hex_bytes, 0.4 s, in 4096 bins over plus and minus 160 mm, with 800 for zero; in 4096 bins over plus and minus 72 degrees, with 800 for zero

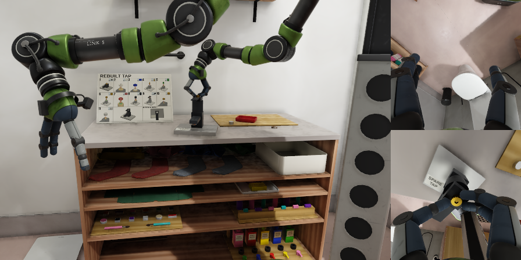R 12 174 1346, 1 100 1, 87 -1 49, 17, tips 0 -18 128, 12 15 130, -12 17 131. L -293 215 595, 0 100 0, 81 0 -58, 126, tips 0 75 145, 12 -74 147, -12 -74 147. Base. Camera 344, 0 24 97, 100 -1 0

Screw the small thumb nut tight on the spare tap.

7FA80580080B7FB41DEB380082E8098007D88008007CD7FC800800800800800800000800800800800800800800800800800800800
